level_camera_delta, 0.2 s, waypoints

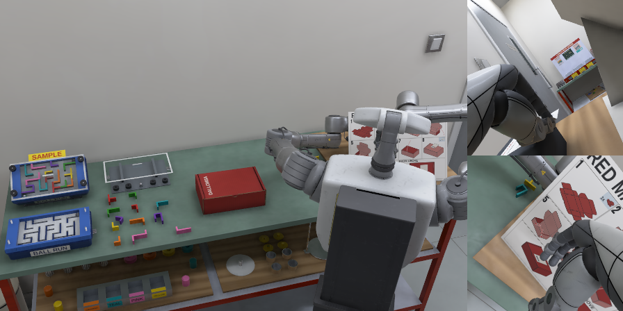R 610 1083 1586, 13 94 -33, -35 35 87, 59, tips 12 13 134, 25 88 136, 6 89 135, -11 89 131. L 667 1178 1883, 67 71 19, -69 70 -19, 0, tips 18 -47 132, 18 -58 135, 7 -48 68, -11 -46 61. Base. Camera 1274, 1 57 82, 100 -1 0

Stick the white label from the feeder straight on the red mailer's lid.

R500500500500500500499t500500500i500500500r500500500 L499504499500500501500t501477488i506530483m500500499r500500500 B500500500
